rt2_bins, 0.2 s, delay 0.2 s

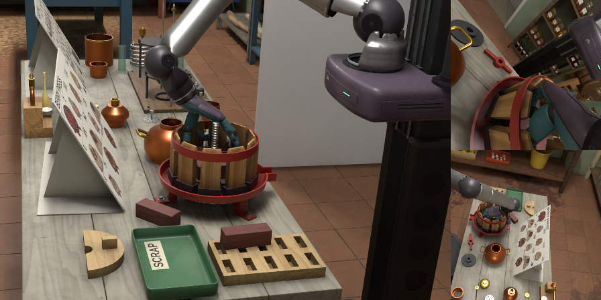R 440 -36 107, 2 24 -97, -100 -8 -4, 55, tips 15 0 124, 19 32 78, 3 108 126, -13 114 119, -29 107 101. Base. Camera 832 1543 799, -25 -89 -39, -97 24 6

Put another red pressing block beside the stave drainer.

0 128 128 153 128 128 128 148 128 128 128 128 128 128 128 128 128 128 128 128 128 128 128 128 128 128
